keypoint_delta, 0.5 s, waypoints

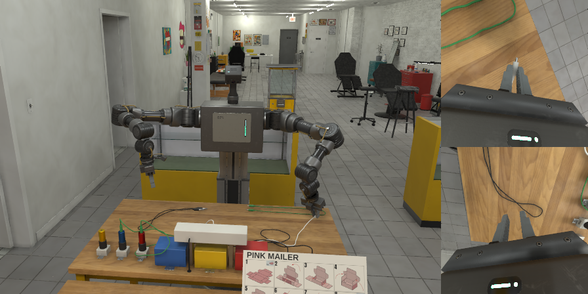R -347 741 1745, 14 99 3, 25 0 -97, 23. L 488 880 1680, 29 91 30, 72 0 -69, 10. Base. Camera 943, 0 30 96, 100 0 0

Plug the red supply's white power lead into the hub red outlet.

R500500500 L439462446444501545447501510 B500500500
